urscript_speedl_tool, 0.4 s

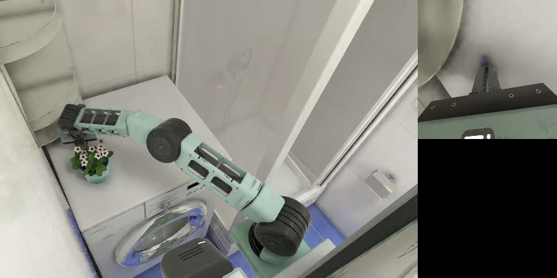R -345 984 719, -9 95 29, 96 1 28, 8. Camera 1000, 10 78 62, 99 -13 0

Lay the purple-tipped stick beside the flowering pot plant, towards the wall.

speedl(in_tool([-0.001, 0.004, 0.000, 0.00, 0.00, 0.00]), a=5)
rq_move(254)
